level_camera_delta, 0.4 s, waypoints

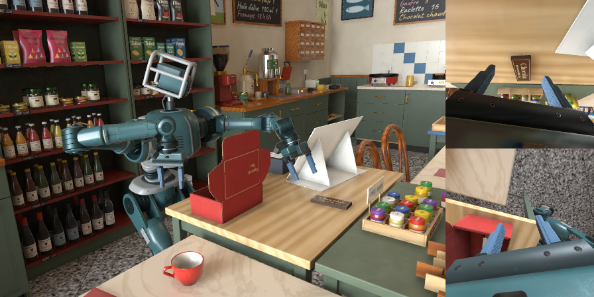R -194 409 1136, 1 100 0, -98 1 22, 60. L 307 445 1301, 32 87 -37, 83 -7 56, 92. Base. Camera 544, -1 24 97, 100 4 0

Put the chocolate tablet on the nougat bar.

R500500500500500500500 L560522440492468504500 B500500500
